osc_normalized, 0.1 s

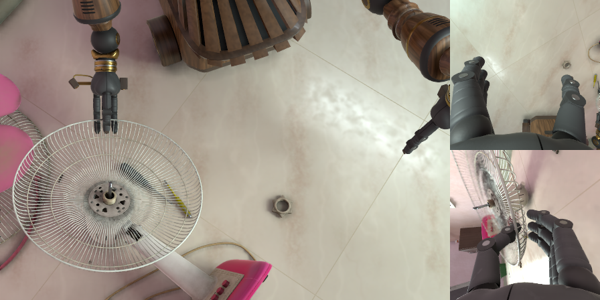R 204 -429 102, 88 -32 -35, -39 -8 -92, 10, tips 0 -16 145, 23 12 147, 0 12 147, -23 12 147. L 607 257 383, 18 -4 -98, -2 -100 4, 126, tips 0 76 145, 23 -74 147, 0 -74 147, -23 -74 147. Camera 893 -391 1709, -30 14 -94, 36 93 2

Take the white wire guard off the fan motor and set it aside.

[0.000, 0.000, 0.000, 0.000, 0.000, 0.000, 0.99, 0.000, 0.014, 0.000, 0.000, -0.009, 0.000, 0.000, -0.009, 0.000, 0.000, -0.009, 0.000, 0.000, 0.000, 0.000, 0.000, 0.000, 0.000, -1.00, 0.000, 0.000, 0.000, 0.000, 0.000, 0.000, 0.000, 0.000, 0.000, 0.000, 0.000, 0.000]
